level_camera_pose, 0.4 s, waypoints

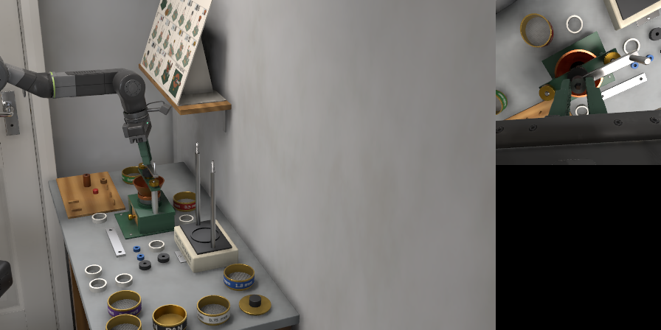R -274 778 1732, 18 98 0, 0 0 -100, 20. Base. Camera 989, 1 42 91, 100 -2 0
R431694683518598500500500400020 B500500500

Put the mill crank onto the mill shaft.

R432695683517598500500500400000
